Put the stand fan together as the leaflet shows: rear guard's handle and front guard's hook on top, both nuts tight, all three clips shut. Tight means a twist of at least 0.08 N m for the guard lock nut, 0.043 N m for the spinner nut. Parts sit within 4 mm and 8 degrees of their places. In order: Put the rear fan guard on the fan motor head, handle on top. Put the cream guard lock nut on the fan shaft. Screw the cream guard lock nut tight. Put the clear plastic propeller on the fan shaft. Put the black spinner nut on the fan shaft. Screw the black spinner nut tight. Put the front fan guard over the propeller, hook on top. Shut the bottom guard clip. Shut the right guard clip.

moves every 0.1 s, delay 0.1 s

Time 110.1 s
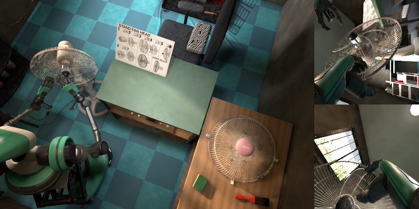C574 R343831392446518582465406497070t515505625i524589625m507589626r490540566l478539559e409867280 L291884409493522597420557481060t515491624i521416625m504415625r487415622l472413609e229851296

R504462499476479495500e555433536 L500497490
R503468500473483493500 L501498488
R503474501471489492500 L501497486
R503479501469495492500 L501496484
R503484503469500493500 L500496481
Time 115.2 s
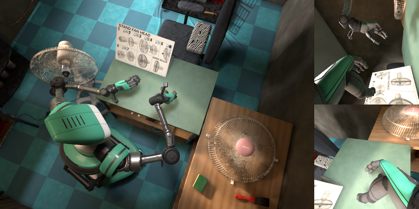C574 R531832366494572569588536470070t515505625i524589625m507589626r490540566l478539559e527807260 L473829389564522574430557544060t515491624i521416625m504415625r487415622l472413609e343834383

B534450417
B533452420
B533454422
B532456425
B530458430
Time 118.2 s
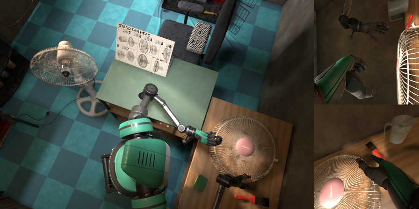C574 R627832238539572558550536421052t571581591i533642599m506654602r479634608l455607597e557807158 L596829292596522518473556578060t515491624i521416625m504415625r487415622l472413609e491834369

Rt497504498r499506493l499504495
Rt497503499i501501498m500498503r500498502l501498503 L501499501t500501500i500499500m500499500r500499500l500499500
R504498501i500498502m500495506l501497504 L514491513492495503500t500507500i500493500m500493500r500493500l500494498
R509497502500500499500 L530481528482489507500t500513500i500488500m500488500r500488500l500490496
R513496503500500498500 L537477536476485509500t500515500i500484500m500484500r500488500l500488495
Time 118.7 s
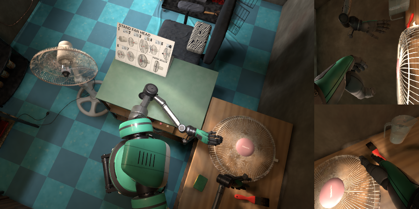C574 R628832238539572558550536421046t569587587i534641599m506654601r477644598l451621586e558807159 L599828294595524519470559575064t515493624i521413625m504413625r487412622l472411609e492834369

R514496503i501505494m500499501r500498503l500500499 L536478537474485508500t500515499m500485500r500489500l500490496
R513495503500501498500i500503497r500500501l500499500 L533480536474485507500r500492500l500494497e521498492
R512495503l499500500 L530481535474485507500i500496499r500493500l500497498
R513496503500501498500r500501499l500501500 L527483534473485507500
R513496504i500500499 L525487532473485506500
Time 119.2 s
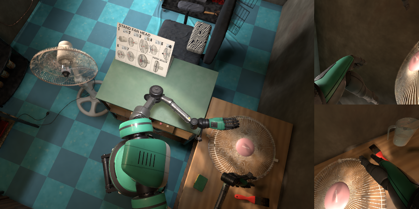C574 R635830240541571557550535421044t569588587i533642599m506651604r477643600l451620587e560807162 L617818314583548527445578531096t515512623i521396625m504394625r487395622l473398604e503834365

R513496503500500499500 L523490530473485505500l499497498
R513497503 L521492528473486505500
R513499503500501500500i501503496 L518494526473486505500e519498486
R513499503500501501500 L516497524474486505500e519497486
R513499503 L514499521474486505500e519498484
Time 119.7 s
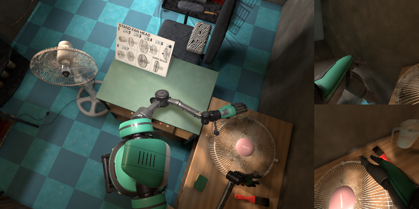C574 R642829242542571557550534420043t569588587i533640601m506651604r477643600l452620587e562807167 L629814329571568518436573476096t515512623i521394624m504394625r487393622l473399604e514834358

R514500503500500501500 L513503518473486505500e519499483
R514500503500501501500 L511504515473486505500
R513500503500501501500 L509506513474486506500
R513500503500501501500 L508507510474486506500
R512501503499500502500 L507510507474486506500
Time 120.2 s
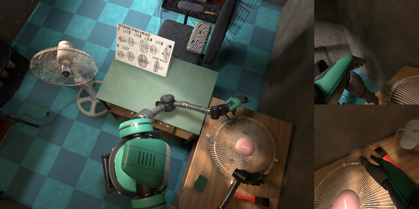C574 R650829243541572556548535420043t569588587i534640600m506651604r477643600l452620587e565806173 L635816338562579498443543430096t515512623i521394624m504394625r487393622l473399604e523833349

R512504504499500504500 L505512504474486506500
R511506504499500505500 L504514500474487507500
R510508504499499505500 L503516497474487508500
R510508504499499505500 L502516494474487508500e511494486
R510508504500500505500 L500517490474488509500
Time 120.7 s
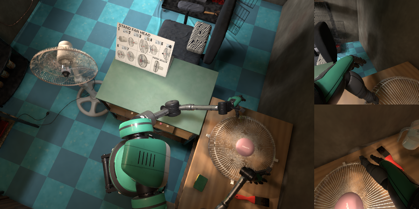C574 R656832245535576555546538420043t569588587i534640600m506651604r477643600l452620587e567805181 L638823339556579473462496408096t515512623i521394624m504394625r487393622l473399604e531832340

R510508504499500505500 L499519487474488510500
R510508504499499505500 L498520483475489511500e509495487
R510507504499499505500 L496519482476489512500e506493493
R507504503 L496513487483493509500e504495497
R502501502500500501500
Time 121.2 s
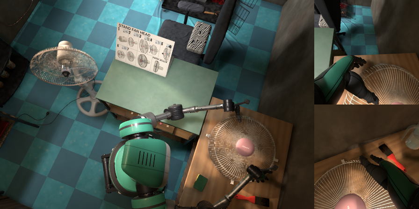C574 R661837247526579555543541420043t569588587i534640600m506651604r477643600l452620587e569804192 L637833331551570450488448416096t515512623i521394624m504394625r487393622l473399604e535829333

L499500499
hold
L500500500500500500500
hold
hold
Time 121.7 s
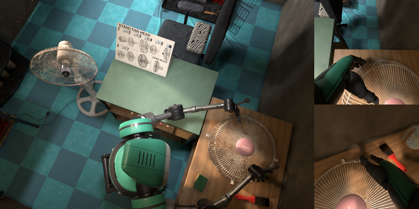C574 R661837248526580555543542420043t569588587i534640600m506651604r477643600l452620587e569804194 L637835329550568446491442419096t515512623i521394624m504394625r487393622l473398604e536829333

hold
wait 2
Re500506503
R500499500e500514506
Re499517509
R500500499e499518510
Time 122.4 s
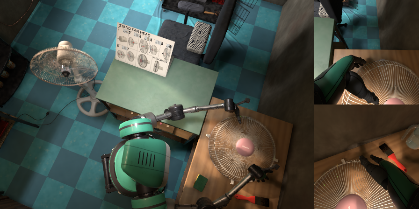C574 R661837248525580555543542420043t569588587i534640600m506651604r477643599l452620587e569806195 L637835329550568446491442419096t515512623i521394624m504394625r487393622l473398604e536829333

Re498516510
R500500499e498516511
Re498514512
Re497514514
R500499500500501499500e497513515
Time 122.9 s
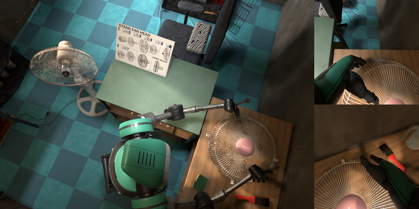C574 R661837248525580555543542420043t569588587i534640600m506651604r477643599l452620587e568815200 L637835329550568446491442419096t515512623i521394624m504394625r487393622l473398603e536829333

R500499499e497509511
Re499504505
R500500500
hold
hold
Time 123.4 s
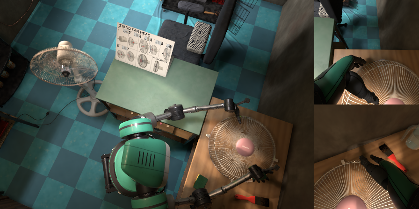C574 R661837248526580555543541420043t569588587i534640600m506651604r477643599l452620587e567819205 L637835329550568446491442419096t515512623i521394624m504394625r487393622l473398603e536829333

hold
hold
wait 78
R500517495500501501500i500500499m500494506r500498502l500498501 L502517500500500501500
R501535489500501502500i499495504l501494505 L504535500500501502500
R501545487500501502500r501497502l500497502 L505543499500502502500
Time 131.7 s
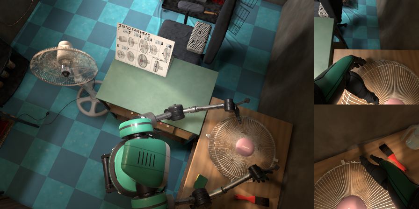C574 R661839247526580555542541419042t569588587i534640601m506650606r477643600l452620587e567820204 L637837330550568446491442419096t515512623i521394624m504394625r487393622l472397603e535829333

R501540489500502502500i500502498r501496503l501498503 L505539499e495511501
R500533493i500503497r501496504 L503531499500501501500e495507505
R500525496i500502497 L500523501e496505505
R499521498i500501498l500499501 L499519500
R500517500l499502498 L500517500
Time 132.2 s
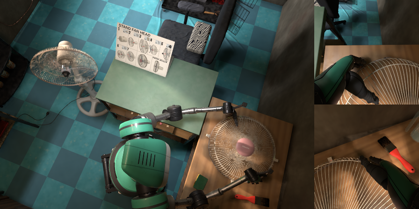C574 R662859242524581554540543419038t569588587i532635606m506645610r479637605l453616591e564829201 L639856329546569445491442419096t515512623i521394624m504394625r487393622l472397603e533834333

R500511501i501503497 L500510500
Rl499502497 L500505500
Ri501507492r500501499l499503496 Lt499496501
R500503502i501506494m500499501r499500500l499501498
Rt498502499i500503496m500497503r500498501 Lt498494502
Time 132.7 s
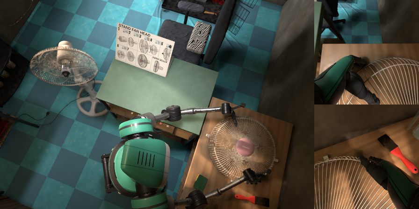C574 R661863241524581553540542418038t569588587i533636605m506645610r479637606l453619588e564831201 L639860329547569444491441420096t516516622i521394624m504394625r487393622l472397603e532836333

Rt496503499i500500499m500496504r500497503l499499500
Rt495503499r500497503 Lt497493502
Rt496503499i500496504m500497502r500496503 Lt497493502
Rt496503499i499495505r500496503l499501499 Lt497492502
Rt496502499m500497502
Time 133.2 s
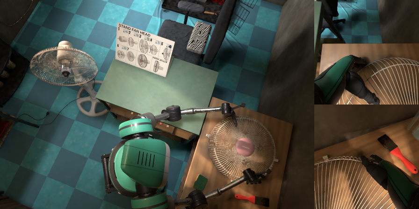C574 R661863241524581553540541418033t564591585i533637603m506641615r479635607l452618589e564831201 L639860329547569444491441420096t516515622i521394624m504394625r487393622l472397603e532836333

Ri499497503m500496503r499497503l500501499 Lt497492502
Rt507495502i500502498m500506495r499502498l501495504 Lt498492502
Rt508495502r498502498l501494505
Rr498502497 Lt498491502
Rl500498502 Lt498490502
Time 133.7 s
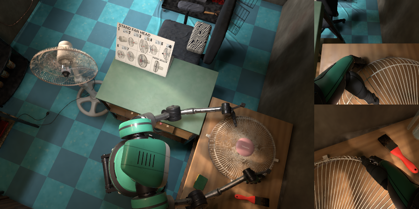C574 R661864242524581553540541418035t566589586i532635605m506643612r479636606l453615591e564831201 L639860329547569444491441420096t515514622i521394624m504394625r487393622l472397603e532836333

Rt501499500
Rr498501499l500498502 Lt498492502
Lt497494501
Lt497495501
Rr498500500
hold
R500502502r498500501
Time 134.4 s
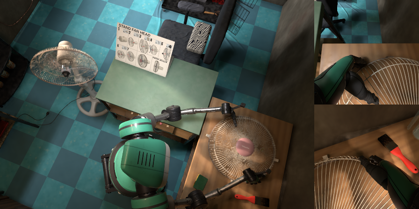C574 R661864241524581553540542418038t569588586i533636604m506645610r478638605l453615592e564831201 L639860329547568444490441420096t515513622i521394624m504394625r487393622l472397603e532836333

hold
Rr499499501
hold
Rl499499501
hold
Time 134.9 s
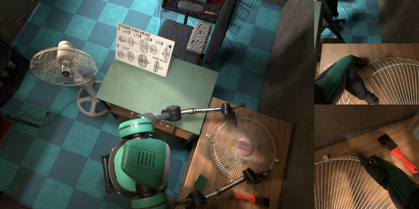C574 R661864241524581553540541418038t569588586i533636604m506645610r478638605l453615592e564831201 L639860329547568444491441420096t515513622i521394624m504394625r487393622l472397603e532836333

Rr500499500 Lt498494501
hold
Rr500498501l500498500
hold
Rl500499500
hold
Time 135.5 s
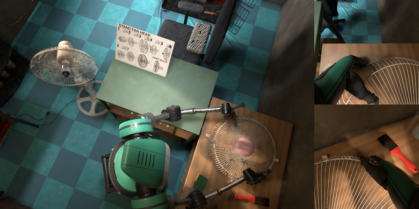C574 R661864241524581553540542418038t569588586i533636604m506645610r478638604l453614592e564831201 L639860329547568444490441420096t515512623i521394624m504394625r487393622l472397603e532836333

Rr500497503
hold
Rr500496504l500499502
Lt499496500
Rr500496504
hold
Rr500496503 Lt498496501
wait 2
Rl500499500
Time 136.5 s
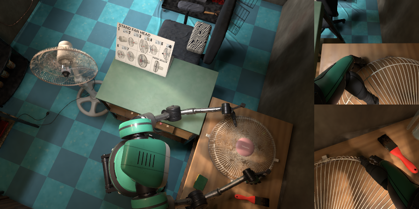C574 R661864241524581553540541418038t569588586i533636604m506645610r479637605l453614593e564831201 L639860329547569444491441420096t515513622i521394624m504394625r487393622l472397603e532836333

hold
Rr499497503
hold
Lt499495501
Lt499494501
hold
hold
Rr498497502l501500501
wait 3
Rr498497502l500499501
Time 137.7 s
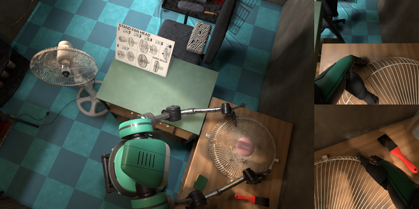C574 R661864241525581553540541418038t569588586i533636604m506645610r479636606l453615592e564831201 L639860329547569444490441420096t515512622i521394624m504394625r487393622l472397603e532836333

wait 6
Rr497498502l500499500
hold
hold
hold
R500502503i500498502m500498502r498497502l500498502 Lt499491502i500504501m500504500r500504500l500501501
R500502505i499494505m500494505r500495504 L501504500m500503500
R499502506 Li500502501
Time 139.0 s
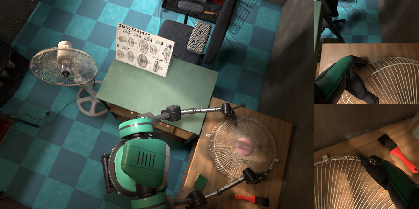C574 R661864242525581553540541418038t569588586i532635605m506645611r478637606l453615592e564831201 L639860329547569444490441420096t515512622i521395624m504395625r487394622l472397603e532836333

R499502507i499494504m500494504r501495504l500499501
R499502507i499491506m500492505r500495504 L501504499t499492502
R499502508i499489506m500490506r500495504l500499501
R499502509i500500501m500500501r500494504
R499502511i500501500m500501500 Lm500501500
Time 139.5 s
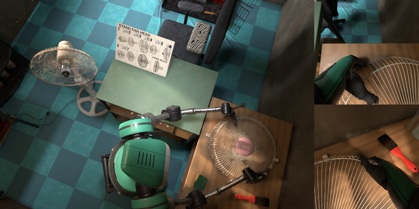C574 R661864242525581553540541418029t569588586i532627611m506636617r480634608l453615591e564831202 L639860329547568444490441420096t515511622i521397625m504396625r487397622l473398604e532836333

R499502511r499493505 L501505497
R498502511i500501499m500501499r499490507l500499501
R498502511r499498501 Lt498494501
R499502512t499501500i500498501m500498501r499497502l500497503 Lm499503500
R499502511t497503499i500495504m500494504r499494504l501495505 Lm499504501
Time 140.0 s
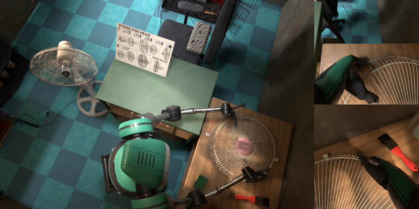C574 R661863243524582552540541418033t569588586i532631609m506639615r481632609l453617590e564831202 L639859329547568444491441420096t516509623i521396625m504395625r487397622l473398604e532836333

Rt495504499i500493505m500492505r499491506l501493506 L501506496t497496501
Rl501494505 Li500502501m500505501
Rt497502499 Lm500506501
Rt498501499i499495503r500493505 Lt497495501i500503501m500507501
Rt498501499
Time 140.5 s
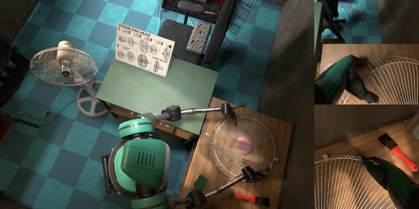C574 R661864243525582552540540418026t564592585i532629610m506637617r481631610l454615592e564831203 L639859329547569445491441419096t516510623i521396625m504395625r487397622l473398604e532836333

Rt497501499 Lt496494501m499507501
Rt498501499
Rt498501499 Lm499508501
Lt496495500
Li499503501m500509501
Lt495495500
Lt496495500m500510501
Ri498496503
Lt497495501i499504501
Lm500511502
hold
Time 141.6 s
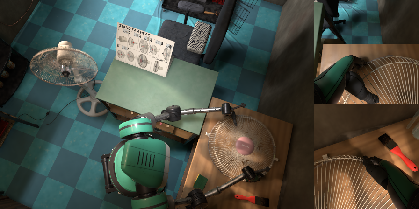C574 R661864243525582552540540417024t559594583i532628611m506636617r481630611l454614592e564831203 L639859329547569445491442419096t516510622i521397625m504395625r487397622l473398604e532836333

Rm500494504 Lm499511502
Lm499511501
hold
hold
Lm500511501
hold
Rl501497503 Li500503501m500512501
Rr500494504
hold
hold
hold
hold
Rl500497503
Lm500513500
Ri500496503m500495503r499493504l501496503
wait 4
Lm500514501
hold
R498501511 L501504494
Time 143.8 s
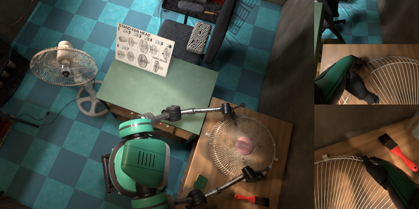C574 R661864244525582552540540417024t559594583i532628611m506636617r481630611l454614592e564831203 L639860330547569445491442419096t516511623i521397625m504396625r487397622l473398604e532836333

R498497511l500496503 L501500494
R499492511 L501495494
R499485510i499494503m500491505r500491506l501494505 L501488494m500515501
R498479508r501491506 L501481493
R497473507i499494504m500491506 L501476492i500505501m501517501
R497470508i499492505m500490506l502495504 L501473491m502518501
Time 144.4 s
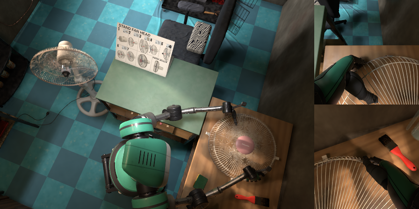C574 R661860244525581553539541418022t559594583i531626612m505635618r480629612l453613594e564829203 L639856330547569445492442419096t513509623i521396625m503394625r487397622l473398604e533834334

R497470509 L501472492
R498472509e505484503 L501474492i500506502m502519501
R498481509r501493504 L501484491m502520501
Rr501492504l501495504 L501494491
Ri498494503 Lt501495501m501521501
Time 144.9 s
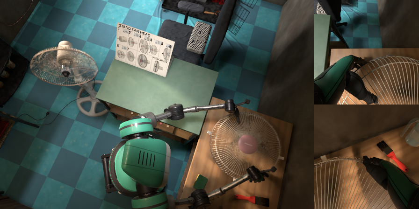C574 R661847244525581553539541418020t559594583i531625613m505633620r480627613l454612595e566823203 L639844330547570445492442419096t513509623i521396625m504394625r487397622l473398604e535829334

Li499507502
R497496509 Lm501522500
Rr502493504l502496503 Lt501496501m501523500
hold
Lt502495501i499508502m502524500
Lt502495501
Lm502524500
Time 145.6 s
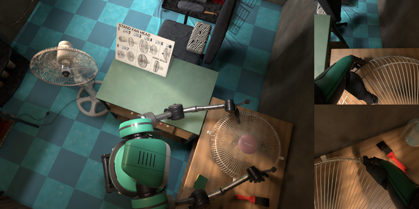C574 R661847244525581552539541418020t559594583i531624613m505633620r481627613l454611595e566823203 L639844331547570446492442419096t513510622i521397625m504395625r487397622l473398604e535829334

Lm501525500
hold
Lt502495501m501526499
Li499508502
Lt502495501m501526499
Ri498494504 Lm501527499
R497496509502499500500
hold
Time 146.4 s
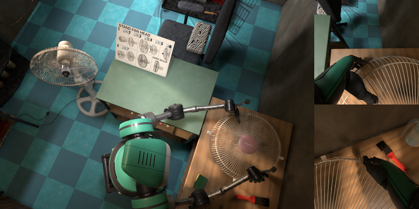C574 R661847244525582552539541418020t559594583i531624613m505633620r481627613l454611595e566823203 L639844331547570446492442419096t514510622i521397625m504395625r487397622l473398604e535829334

Lt502495501
Lm502528499
Li498507502
hold
R498496510
Lm501529499
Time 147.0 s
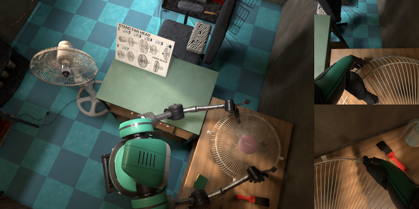C574 R661847244524582552539541418020t559594583i531624613m505633620r481627613l454611595e566823203 L639844331547570446492442419096t515510622i521397625m504396625r487397622l473398604e535829334

Ri499493503r500493504 Li498507502
hold
hold
Lm502529499
hold
hold
Li498506501m502530498
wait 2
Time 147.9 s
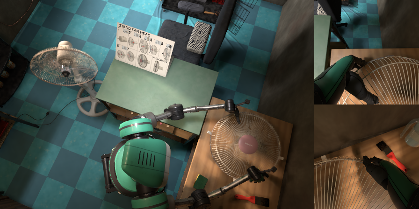C574 R661847244524582552539541417020t559594583i531624613m505633620r480627613l454611595e566823203 L639844331547570446492442419096t515511622i521398626m504396625r487397622l473398604e535829334

hold
Li499504501
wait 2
Li498503500
Li498503500
Li498502500
Li498501499
Li498500499
Li498499499
Lt501494502i498498499m501530498
Li498497498
Li498496498
Li499496498m502530498
Lt501493501i499495497
Li500495497
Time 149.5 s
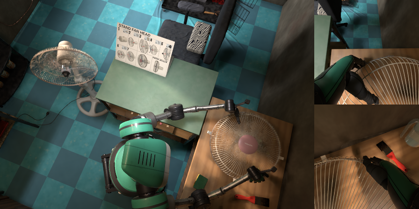C574 R661847244524582552539541417020t559594583i531624613m505633620r480627613l454611595e566823203 L639844331547570446492443419096t515512622i520397625m504397625r487397622l473398604e535829334

Li500495497
Li500495497m501531498
Li500495497m501532498
Li500495497
Li501498499
Li501502501m500532498
Li501502501
Li500502501
Lm500533498
Lt500494502
Li500502501
hold
Li501502501
hold
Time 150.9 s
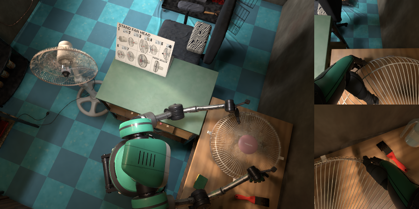C574 R661847244525582552539541417020t559594583i531624613m505633620r480627613l454611595e566823203 L639844331547570446492443419096t515512622i521397625m504397625r487397622l473398604e535829334

hold
Li500502500
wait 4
Li499501501
hold
hold
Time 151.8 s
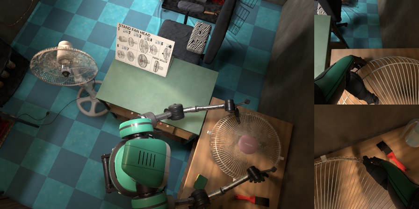C574 R661847244525582552539541417020t559594583i531624613m505633620r480627613l454611595e566823203 L639844331547570446492442419096t515512623i521397625m504397625r487397622l473398604e535829334

hold
hold
Lm502532498
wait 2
Lt500494501
R495493508503500499500 L502492489500501499500
R490483502507502497500 L503473486504503496500
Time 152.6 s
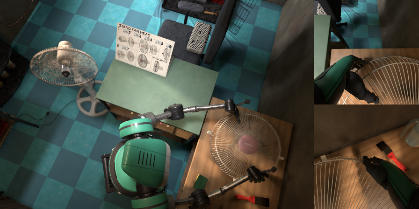C574 R661847244525582552539541418020t559594583i531624613m505633620r480627613l454611595e566823203 L639844331547570446492442419096t515511623i521397625m504397625r487397622l473398604e535829334

R486473497510504495500 L503456482507506494500
R484469495511505494500 L502448479509507494500
R484470496512505494500 L502448479509506494500m501532497e508477496
R484471497512504494500i499494504 L502448479509506493500e507473501
R484471498511504494500 L501449479509507493500e506472501
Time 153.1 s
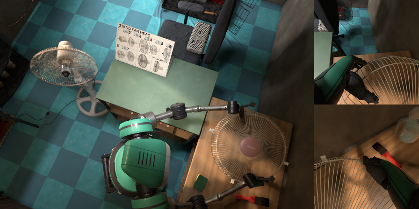C574 R655835239537570560536549421020t559594583i531624613m505633620r480627613l454611595e564830194 L640821326549573452480456413096t515511623i521397625m504397625r487397622l473398604e538821333

R485470498511505494500 L500449479509507494500e506473496
R485470498512505494500 L500449478509506494500e506472493
R485472497512504494500 L500450476509507493500e505469495
R486472498512504493500 L499451476509507493500e503469495
R485473499512505493500 L498451475509507493500
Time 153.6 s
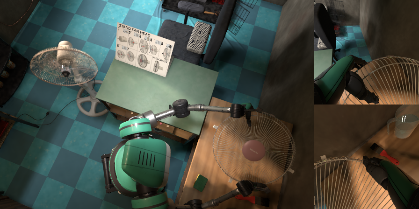C574 R649822234550555567534558426020t559594583i531624613m505633620r480626613l454611595e561836188 L640795319552575459466474410096t515511623i521397625m504397625r487397622l473398604e541805333

R485474499512505493500 L498451474510507493500
R486475499513505493500 L498452473510508493500i499502500
R487476499513505493500 L497453472510508493500m502531498
R487475500513506492500 L496454471511507492500
R487475501513506492500 L495454471511508492500
